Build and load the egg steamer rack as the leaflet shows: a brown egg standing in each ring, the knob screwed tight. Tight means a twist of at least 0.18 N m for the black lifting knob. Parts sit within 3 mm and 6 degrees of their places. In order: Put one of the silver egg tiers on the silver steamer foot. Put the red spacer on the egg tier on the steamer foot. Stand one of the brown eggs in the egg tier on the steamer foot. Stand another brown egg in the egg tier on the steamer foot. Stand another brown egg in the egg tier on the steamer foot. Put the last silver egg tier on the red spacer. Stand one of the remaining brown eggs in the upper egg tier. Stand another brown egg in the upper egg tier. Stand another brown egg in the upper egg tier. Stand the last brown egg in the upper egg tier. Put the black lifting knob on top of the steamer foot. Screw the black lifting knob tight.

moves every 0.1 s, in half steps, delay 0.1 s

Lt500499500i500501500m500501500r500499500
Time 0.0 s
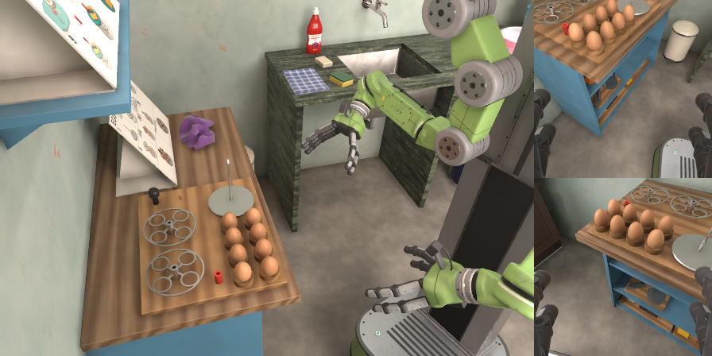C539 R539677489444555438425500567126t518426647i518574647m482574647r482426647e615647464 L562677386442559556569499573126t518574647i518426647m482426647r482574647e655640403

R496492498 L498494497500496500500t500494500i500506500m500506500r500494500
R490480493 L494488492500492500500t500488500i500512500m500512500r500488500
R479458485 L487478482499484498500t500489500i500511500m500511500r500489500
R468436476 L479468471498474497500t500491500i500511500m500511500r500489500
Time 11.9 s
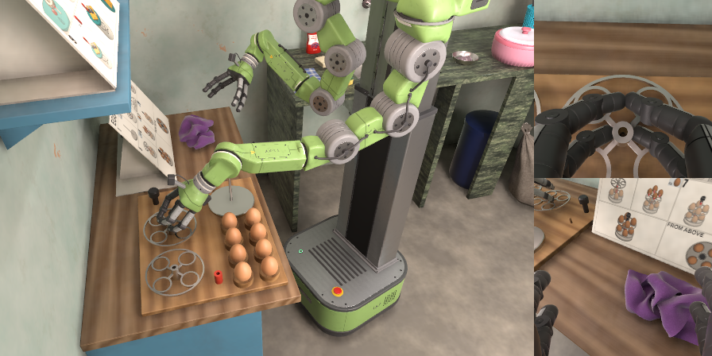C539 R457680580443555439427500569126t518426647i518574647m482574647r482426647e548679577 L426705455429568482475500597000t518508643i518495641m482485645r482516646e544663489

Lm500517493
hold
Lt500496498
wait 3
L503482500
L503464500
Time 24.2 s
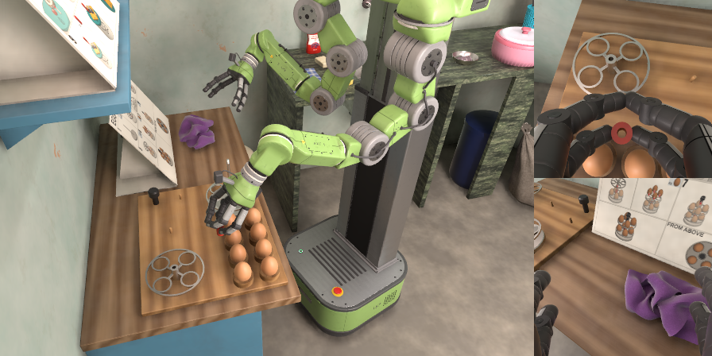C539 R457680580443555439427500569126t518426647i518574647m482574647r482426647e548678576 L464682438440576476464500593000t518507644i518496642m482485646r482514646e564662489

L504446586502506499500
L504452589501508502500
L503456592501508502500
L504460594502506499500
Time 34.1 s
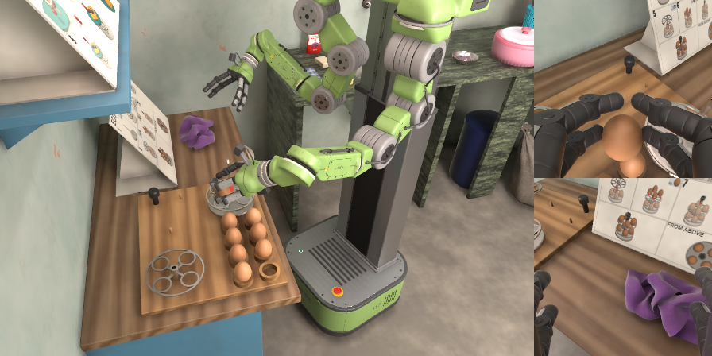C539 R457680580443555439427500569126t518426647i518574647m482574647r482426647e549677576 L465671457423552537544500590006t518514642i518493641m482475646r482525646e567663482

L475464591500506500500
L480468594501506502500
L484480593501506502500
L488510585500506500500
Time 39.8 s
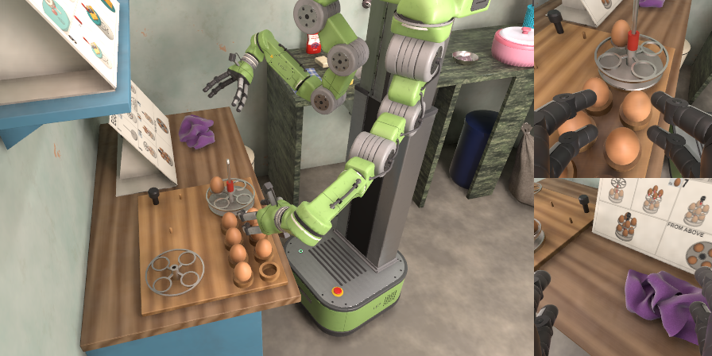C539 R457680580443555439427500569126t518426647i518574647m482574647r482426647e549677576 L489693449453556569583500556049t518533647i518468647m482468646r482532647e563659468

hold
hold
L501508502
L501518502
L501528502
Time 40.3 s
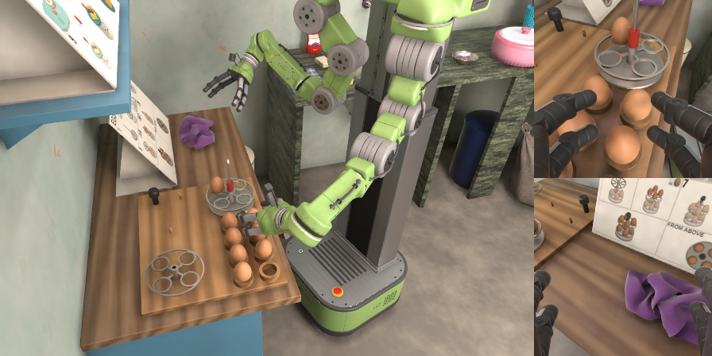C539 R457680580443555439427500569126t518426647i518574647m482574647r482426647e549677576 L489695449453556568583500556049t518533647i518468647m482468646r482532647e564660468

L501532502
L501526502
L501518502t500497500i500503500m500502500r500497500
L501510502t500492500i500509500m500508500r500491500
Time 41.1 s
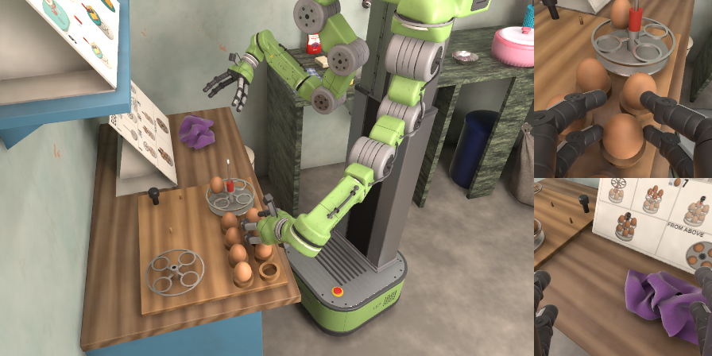C539 R457680580443555439427500569126t518426647i518574647m482574647r482426647e549677576 L489702449453556568583500556026t518521647i518479647m482474647r482527648e563663468

Lt500498499i500505498m500509498r500489497
Lt500492497i500512495m500516496r500482495
Lt500488495i500517493m500522493r500475492
hold
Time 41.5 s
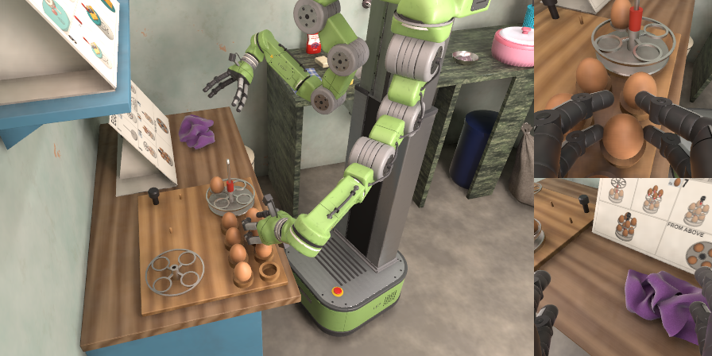C539 R457680580443555439427500569126t518426647i518574647m482574647r482426647e549677576 L489702449453556568583500556009t518514645i518489643m482475647r482527647e563663468

Li500507497
L500494500i500503499
L500482500
L498462504
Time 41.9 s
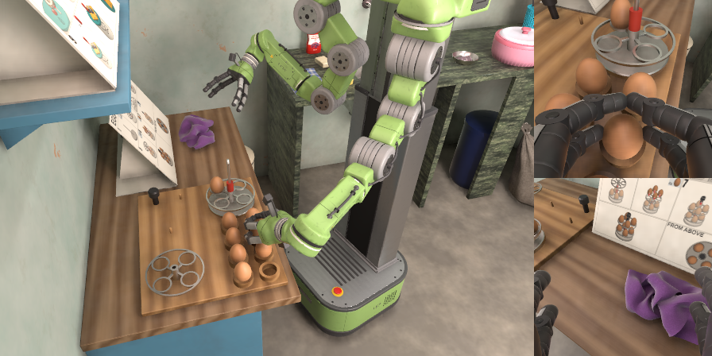C539 R457680580443555439427500569126t518426647i518574647m482574647r482426647e549677576 L488702449453556568583500556000t518509642i518496641m482475647r482526647e563662468

L493440510500506500500
L483434520500514500500
L464446536500524500500
L452466550500532500500
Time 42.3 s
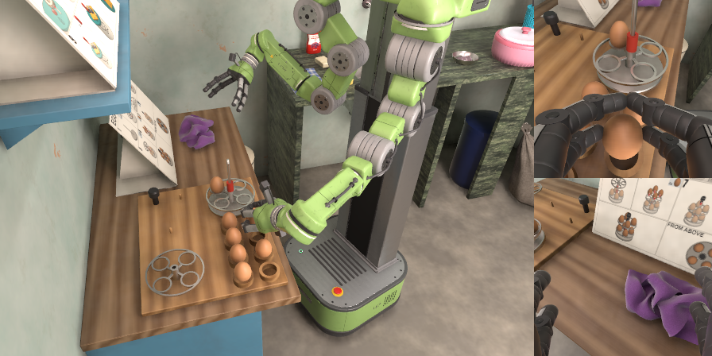C539 R457680580442555439427500569126t518426647i518574647m482574647r482426647e549677576 L486691451456556570585500553000t518509642i518496641m482475647r482526647e561657468

L446480555500536500500
L446488555500534500500
L447488556501534502500
L447488556501534502500
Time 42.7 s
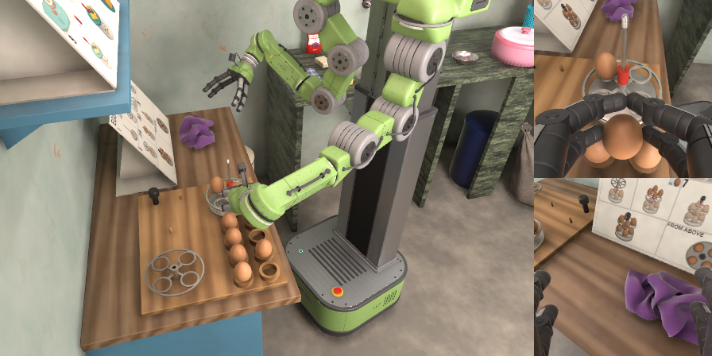C539 R457680580443555439427500569126t518426647i518574647m482574647r482426647e549677576 L474686464478556580596500526000t518509642i518496641m482475647r482526647e544646465

L447488554498534501500
L454496549498530501500
L469510535498520501500
L483522520498512501500
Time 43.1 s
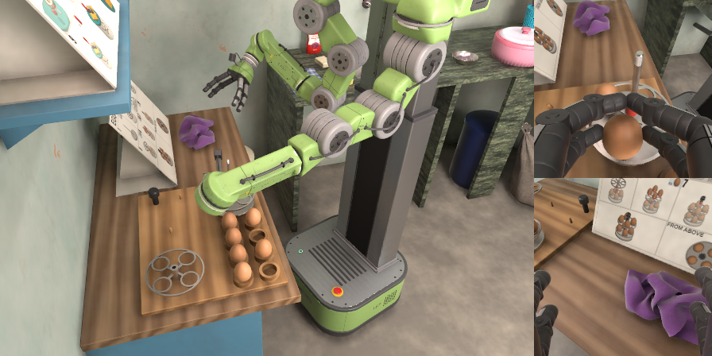C539 R457680580442555439427500569126t518426647i518574647m482574647r482426647e549677576 L464685475499555583600500502000t518509642i518496641m482475647r482526647e528639465

L494524509
L501518502
hold
hold
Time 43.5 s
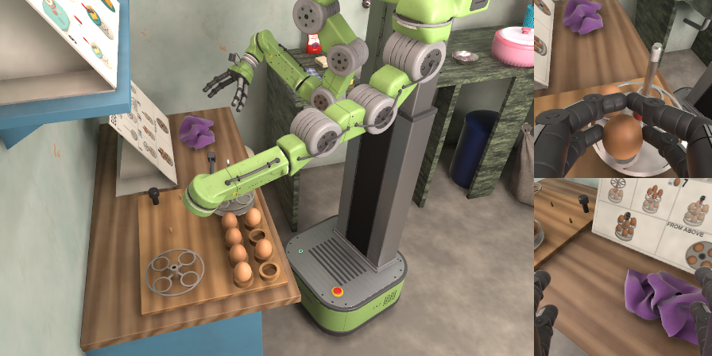C539 R457680580443555439427500569126t518426647i518574647m482574647r482426647e549677576 L462690477502556583600500498000t518509642i518496641m482475647r482526647e526640465

L503500500
hold
L503502500
L503510500
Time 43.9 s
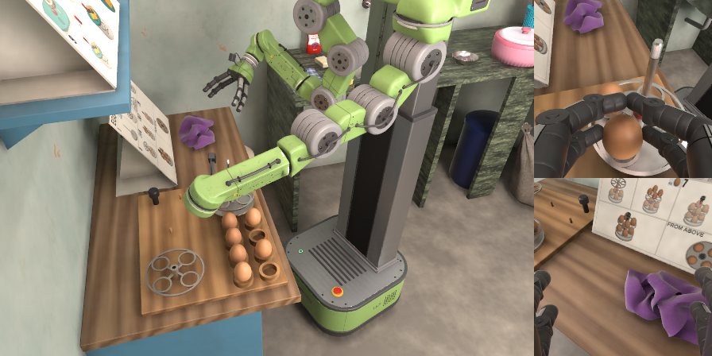C539 R457680580443555439427500569126t518426647i518574647m482574647r482426647e549677576 L462690477501556583600500499000t518509642i518496641m482475647r482526647e526641465

L503518500
L501526502
L501528502
L501520502
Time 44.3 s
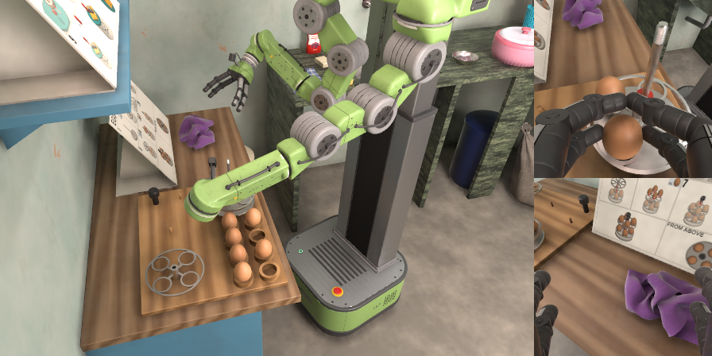C539 R457680580443555439427500569126t518426647i518574647m482574647r482426647e549677576 L462695477501556583600500498000t518509642i518496641m482475647r482526647e526643464

L504512502t500499500i500501500m500520494r500478493
L503504500t500507502i500492503m500512497r500487496
Lt500517504i500479505m500500499r500499499
Lt500521504i500474505m500494500r500505500
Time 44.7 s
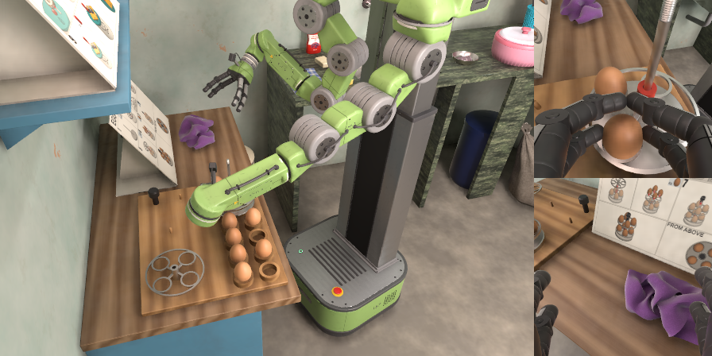C539 R457680580443555439427500569126t518426647i518574647m482574647r482426647e549677576 L462698477501556583600500498000t518511643i518494642m482475647r482526647e526644464

Lt500515502m500494500r500506500
Lm500494500
Lm500498500r500502500
hold
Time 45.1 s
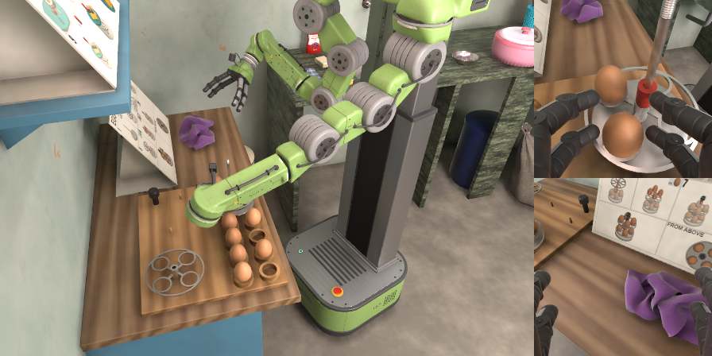C539 R457680580443555439427500569126t518426647i518574647m482574647r482426647e549677576 L462698477501556583600500499046t518531647i518470647m482469647r482531647e525644464

L504498502
hold
hold
L503482500
L504468499500498500500t500501500i500499500m500499500r500501500
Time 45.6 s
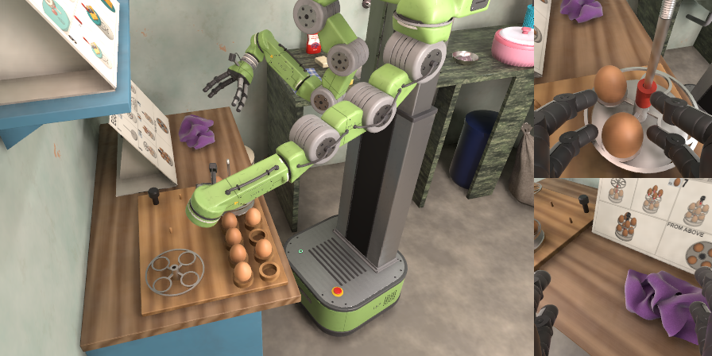C539 R457680580443555439427500569126t518426647i518574647m482574647r482426647e549677576 L462698477501556583600500499047t518532647i518469647m482468647r482532647e526644464

L508460487497490500500
L516460471496482498500
L520466453496474498500
L525480442493468498500e550522490
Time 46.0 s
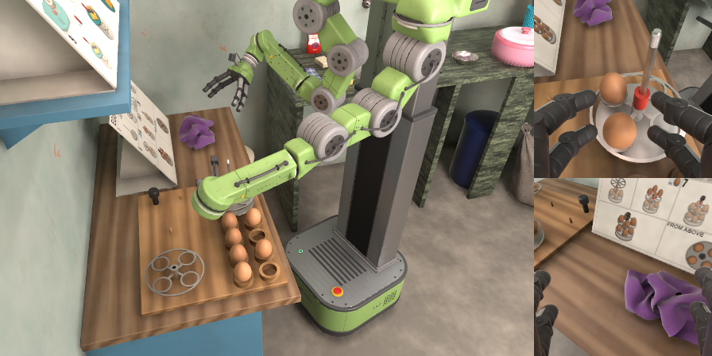C539 R457680580443555439427500568126t518426647i518574647m482574647r482426647e549677576 L464689471491558581599500512049t518533647i518468647m482467647r482533647e533643464

L525492437493466498500
L524500438493464498500
L524508438493464498500
L523516441493466498500
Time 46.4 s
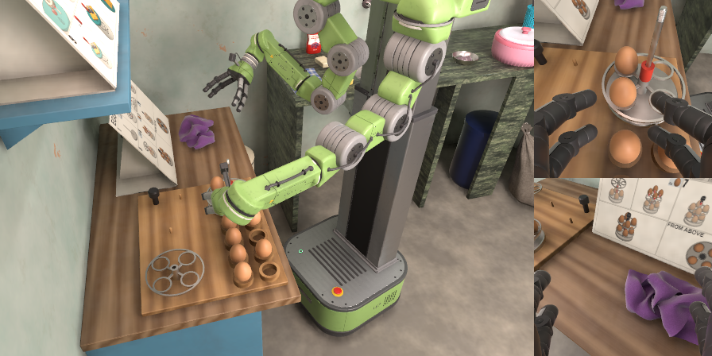C539 R457680580443555439427500568126t518426647i518574647m482574647r482426647e549677576 L469689456471563572592499538049t518533647i518468647m482467647r482533647e544650463

L520520450493470498500
L518520460493476498500
L511514472494482499500
L505508484497490500500
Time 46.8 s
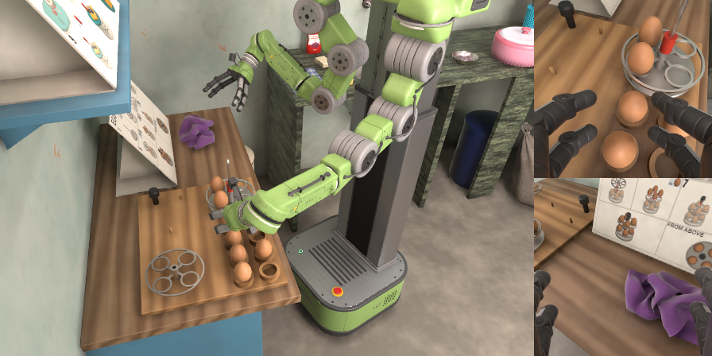C539 R457680580443555439427500569126t518426647i518574647m482574647r482426647e549677576 L472693447460567563584500554049t518533647i518468647m482467647r482533647e550654463

L504504495500496500500
L503500500500498500500
hold
L501498502
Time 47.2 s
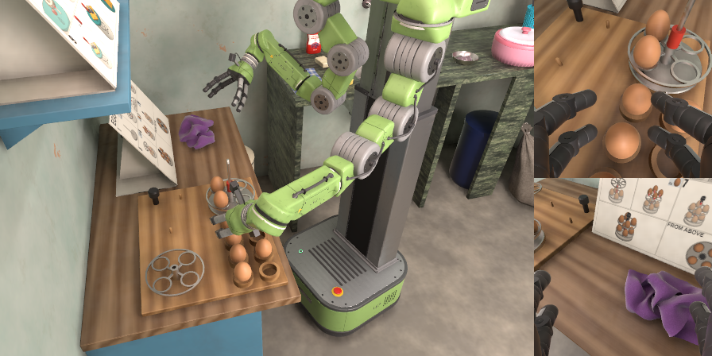C539 R457680580443555439427500569126t518426647i518574647m482574647r482426647e549677576 L472694446458567561582500557049t518533647i518468647m482467647r482533647e551656463

L501500502
L501508502
L501518502
L501528502
L500532500
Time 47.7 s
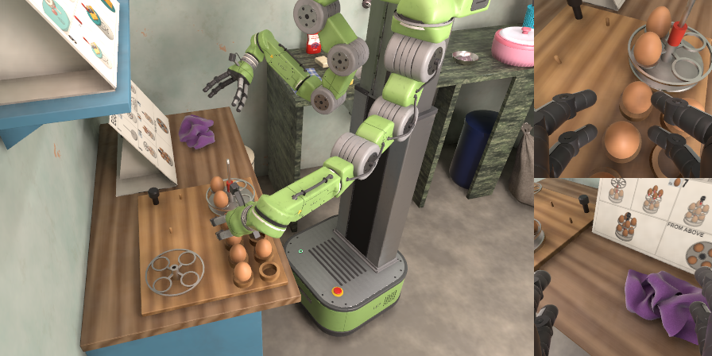C539 R457680580443555439427500569126t518426647i518574647m482574647r482426647e549677576 L472696446458567561582500557049t518533647i518468647m482467647r482533647e551656463

L500526500
L503516500t500497500i500503500m500503500r500497500
L503508500t500491500i500508500m500508500r500491500
L502504503t500488500i500512500m500512500r500487500
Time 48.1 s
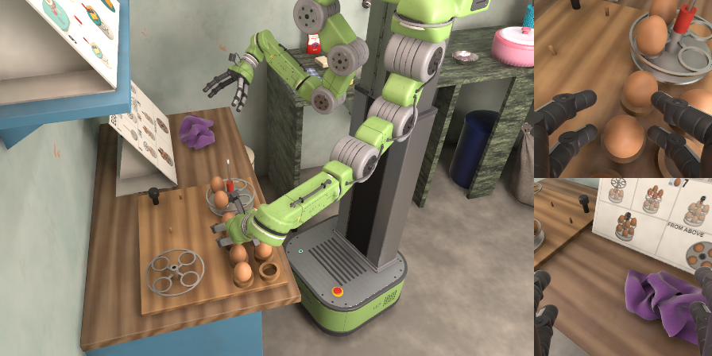C539 R457680580443555439427500569126t518426647i518574647m482574647r482426647e549677576 L472702445458567561582500557048t518532647i518468647m482468647r482532647e551658463

Lt500488500i500512500m500512500r500488500
L501500502t500500499i500501499m500502499r500496498
Lt500499498i500504498m500508497r500490496
Lt500495496i500510495m500516494r500482493
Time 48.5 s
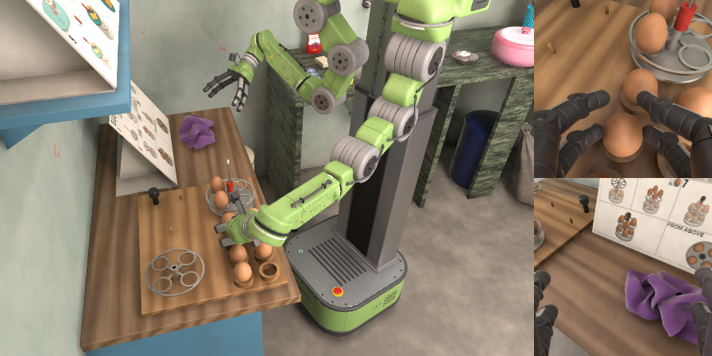C539 R457680580442555439427500569126t518426647i518574647m482574647r482426647e549677576 L472702445458567561582500557024t518520647i518480646m482474648r482527648e551659463

Lt500490496i500514494m500519493r500479492
Lt500493498i500510496r500479493
hold
Li500501500
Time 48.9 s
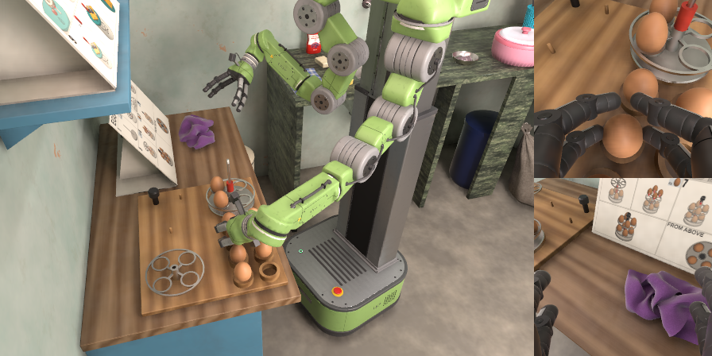C539 R457680580443555439427500569126t518426647i518574647m482574647r482426647e549677576 L472702446458567561582500557005t518512642i518492641m482475646r482526646e551659463

hold
L501496502
L501482502
L501460502
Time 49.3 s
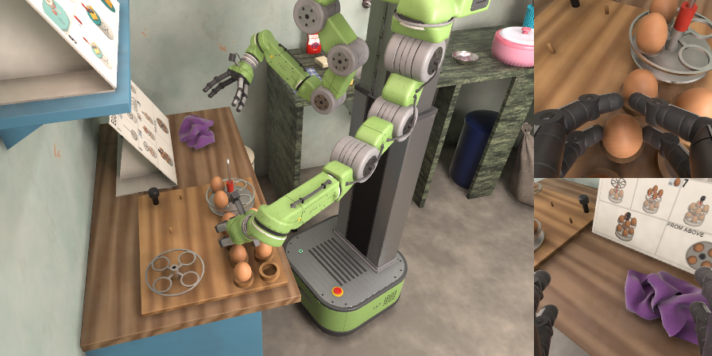C539 R457680580443555439427500569126t518426647i518574647m482574647r482426647e549677576 L472702446458567561582500557004t518512642i518492641m482475646r482526646e551659463

L503434510498496501500e507492510
L506420528500490500500t500501500
L510428554500478500500
L514444579500468500500
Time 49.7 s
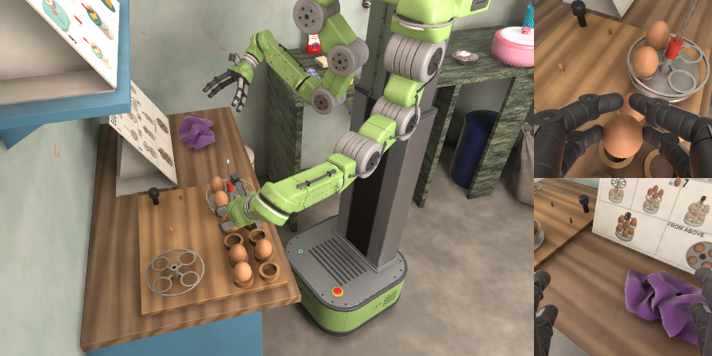C539 R457680580443555439427500569126t518426647i518574647m482574647r482426647e549677576 L472688449454567558578500562004t518512643i518492641m482475646r482526646e553657466

L514464594503464500500
L516480595503464500500
L514496594501462502500
L511510586501464502500
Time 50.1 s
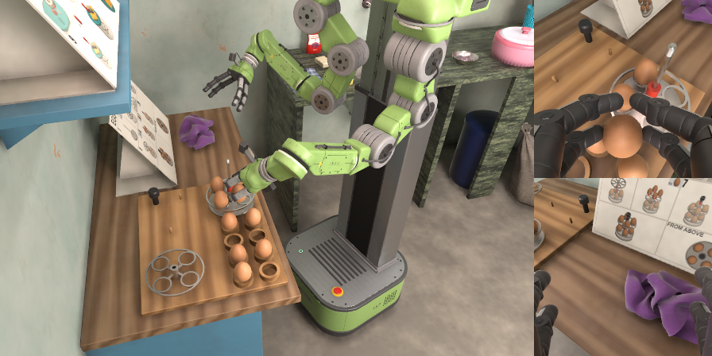C539 R457680580443555439427500569126t518426647i518574647m482574647r482426647e549677576 L475682471438568540555501584005t518513643i518492641m482475646r482526646e571666490

L510524567501474502500
L510534544501482502500
L507534522
L502526506
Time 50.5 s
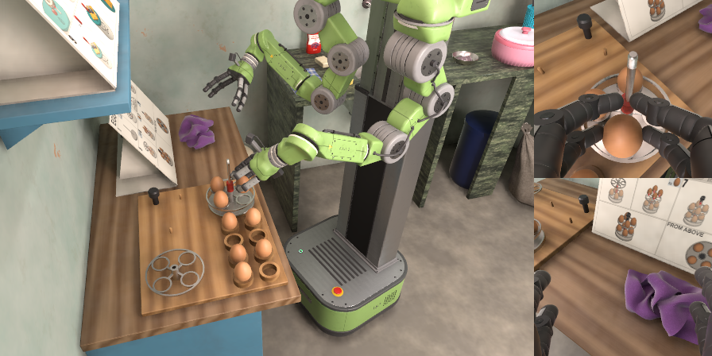C539 R457680580443555439427500569126t518426647i518574647m482574647r482426647e549677576 L477688481432567531542501591005t518513643i518492641m482475646r482526646e582671499

L500514500
hold
hold
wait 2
L503508500
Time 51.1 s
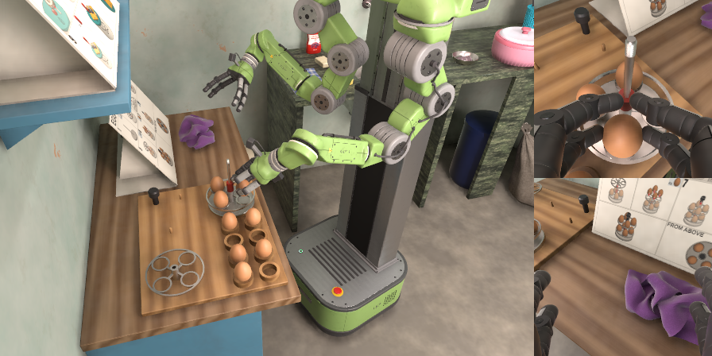C539 R457680580443555439427500569126t518426647i518574647m482574647r482426647e549677576 L477690481432567531542500591005t518513643i518492641m482475646r482526646e582672499

L502518499
L500526500
L501528502
L503522500
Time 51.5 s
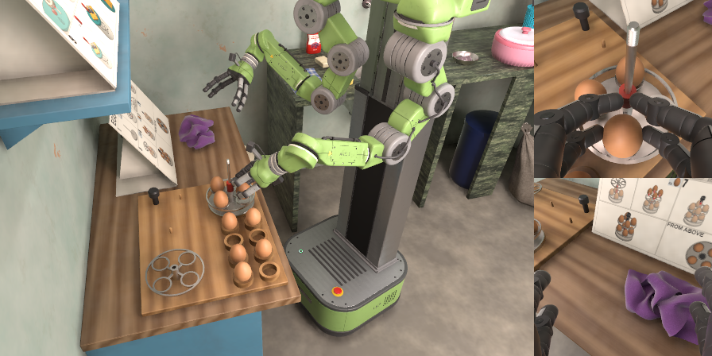C539 R457680580443555439427500569126t518426647i518574647m482574647r482426647e549677576 L476695481432567531542500591005t518513643i518492641m482475646r482526646e583673499

L503516500
Lt500504501i500494502m500512496r500486495
Lt500512503i500484505m500502499r500497499
Lt500517504i500478506m500495501r500505501
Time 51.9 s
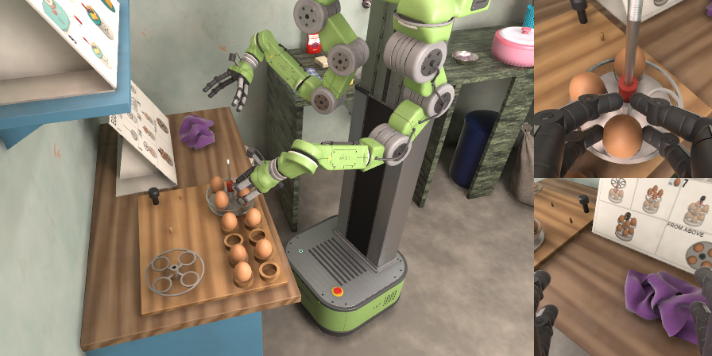C539 R457680580443555439427500569126t518426647i518574647m482574647r482426647e549677576 L477698481432567531542500591010t518515643i518489642m482474646r482525646e583674500

Lt500514503i500482504m500494501r500506501
Lt500507501i500490501m500494501r500506500
Lm500497500r500503500
Lr500501500
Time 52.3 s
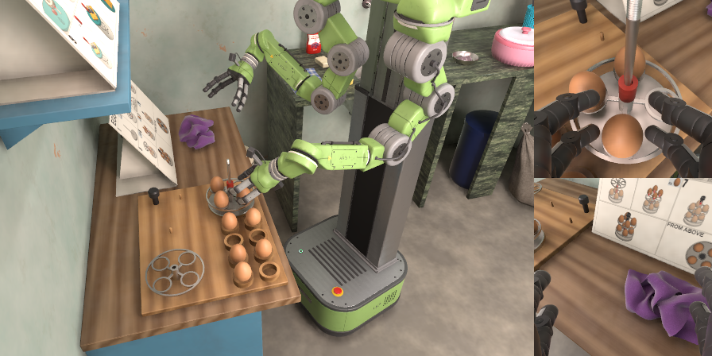C539 R457680580443555439427500569126t518426647i518574647m482574647r482426647e549677576 L477698481432567531542500591046t518531647i518469647m482468647r482532647e583674500

Lm500501500
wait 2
L500488500
L502474499500498500500t500501500i500499500m500499500
L505458494501494502500
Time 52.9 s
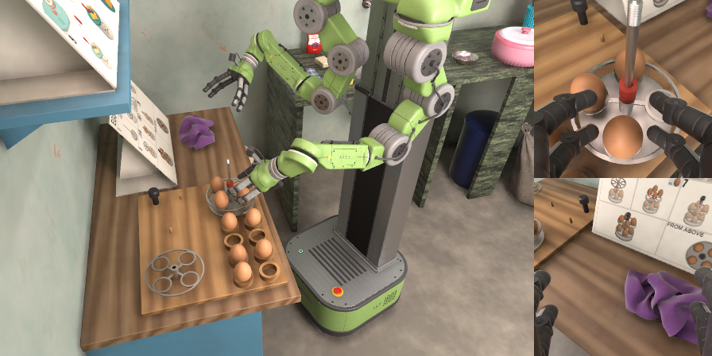C539 R457680580443555439427500569126t518426647i518574647m482574647r482426647e549677576 L476695481432567531542500591047t518531647i518468647m482469647r482532647e583673500

L509446488501488502500
L513442478501480504500e512494506
L518446467502472509500e521500512
L520464463503468510500e529502519
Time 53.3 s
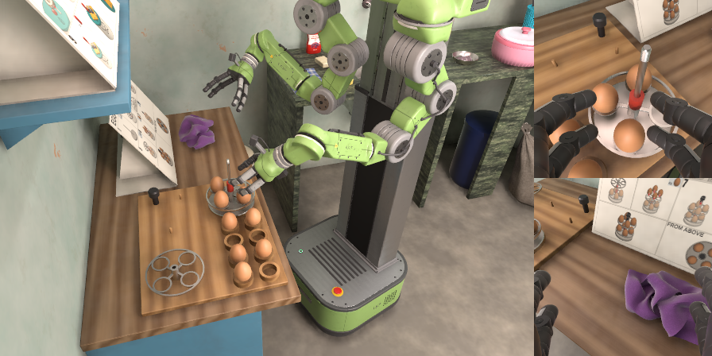C539 R457680580443555439427500569126t518426647i518574647m482574647r482426647e549677576 L479684476426564521528501596048t518532647i518468647m482468647r482532647e586672501

Re500498500 L520488463502468509500e533508521
L518518464502468509500
L517540465502470509500
L516548471500474507500
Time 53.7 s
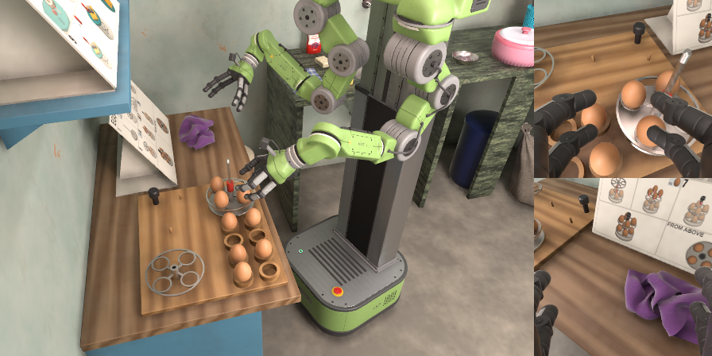C539 R457680580443555439427500569126t518426647i518574647m482574647r482426647e549677576 L482686467419559504505500600049t518532647i518468647m482468647r482532647e593674506

L512544476499478506500
L508532484498484504500
L506520491500490503500
hold
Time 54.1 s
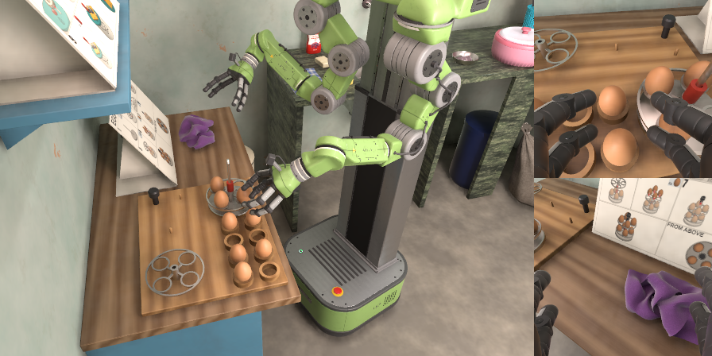C539 R457680580443555439427500569126t518426647i518574647m482574647r482426647e549677576 L484693463418556494493500600049t518532647i518468646m482468647r482532647e597676509

hold
hold
Re503488498 L503510500e504488502
L503520500e505490504
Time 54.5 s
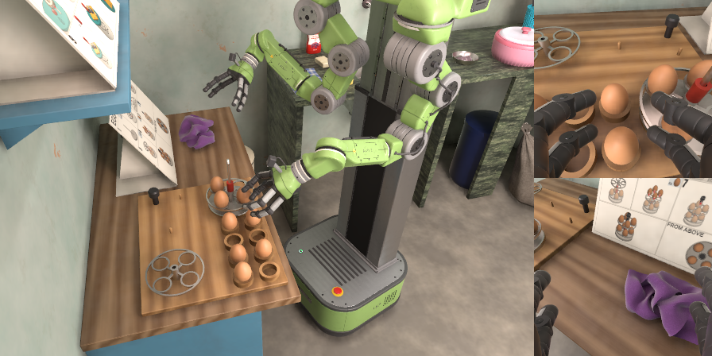C539 R457680580442555439427500569126t518426647i518574647m482574647r482426647e549677576 L484694463417556493492500600049t518532647i518468646m482468647r482532647e598676509

L502530499e504500502
Re500502500 L502534499e504512502
L500528500
L501518502t500497500i500503500m500503500r500497500
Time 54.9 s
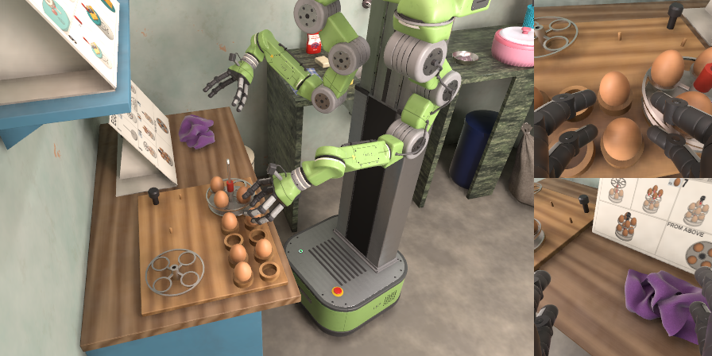C539 R457680580443555439427500569126t518426647i518574647m482574647r482426647e549676576 L485700462417556493492500600049t518532647i518468646m482468647r482532647e599676510

L501508502t500492500i500508500m500509500r500491500
Lt500488500i500512500m500512500r500488500
L500500500t500488500i500512500m500512500r500488500
Lt500500499i500501499m500504498r500496498
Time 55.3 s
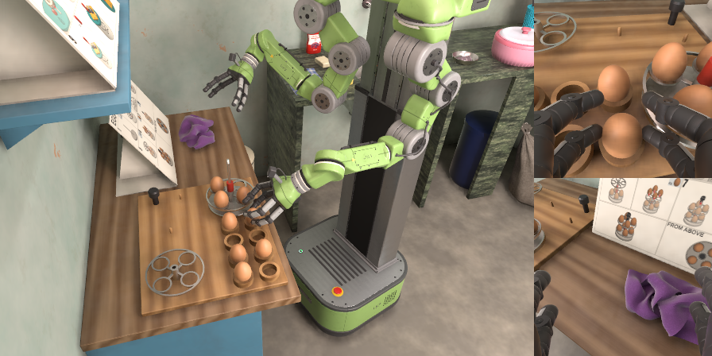C539 R457680580443555439427500569126t518426647i518574647m482574647r482426647e549676576 L485702463417556493492500600030t518522647i518477647m482473647r482526648e599676510

Lt500500498i500504497m500510496r500490496
L500502500t500495496i500510495m500517493r500483493
Lt500491497i500513495m500520493r500480493
Lr500480493
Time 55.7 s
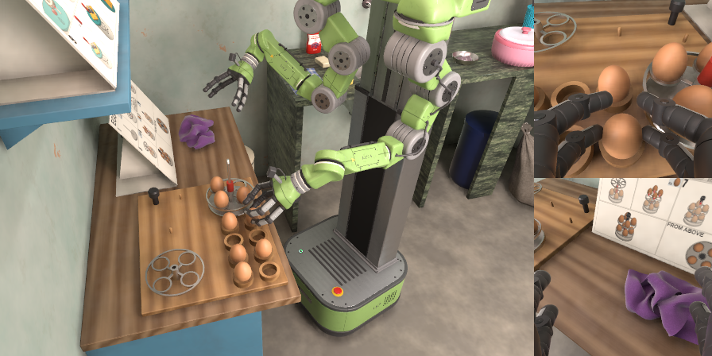C539 R457680580443555439427500569126t518426647i518574647m482574647r482426647e549676576 L484702463417556493492500600012t518516643i518488642m482475646r482525646e599676510

Li500504499
hold
hold
L502484499t500501500
L503464500
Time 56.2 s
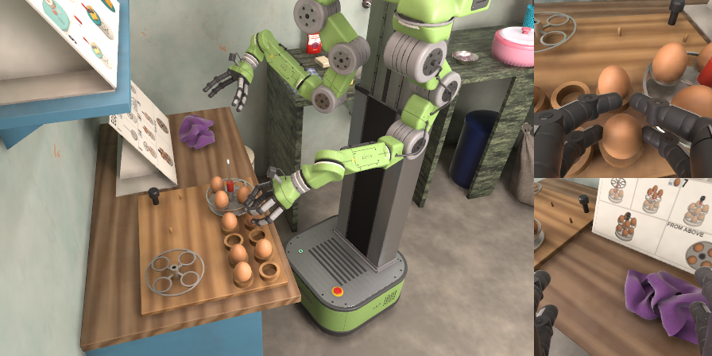C539 R457680580443555439427500569126t518426647i518574647m482574647r482426647e549676576 L484702463417556493492500600005t518513643i518492641m482475646r482525646e599676510

L500438507500498500500
L500422517500496500500
L500422537500488500500
L499434556500482500500
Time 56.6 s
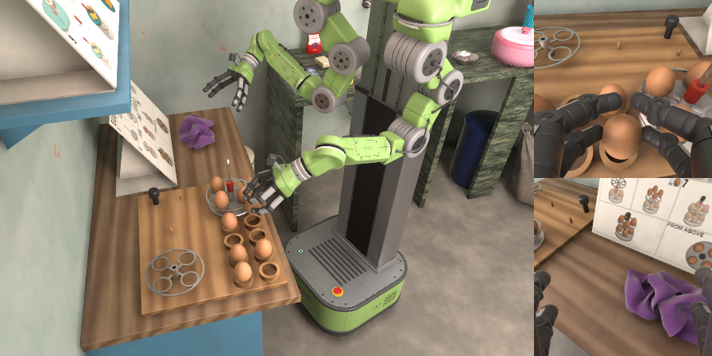C539 R457680580443555439427500569126t518426647i518574647m482574647r482426647e549676576 L485690464418556492490500600006t518514643i518492641m482475646r482525646e599674510

L497456564500480500500
L499476566500480500500
L499488563500480500500
L498494561500478500500
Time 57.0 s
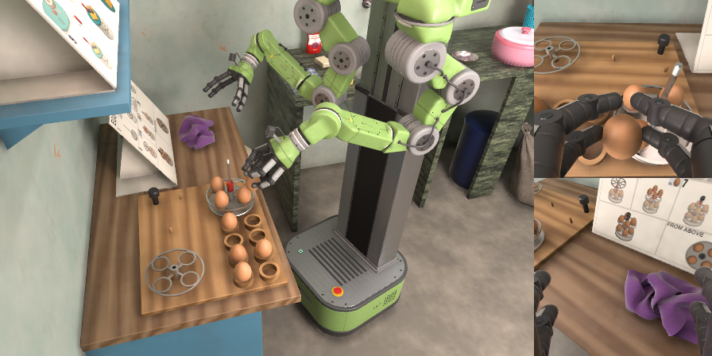C539 R457680580442555439427500569126t518426647i518574647m482574647r482426647e549676576 L484681477420556480476500597006t518514643i518492641m482475646r482525646e605670507

L497496564501478502500
R500500500 L496500565501478502500
L483512565500476500500
L468524558500476500500
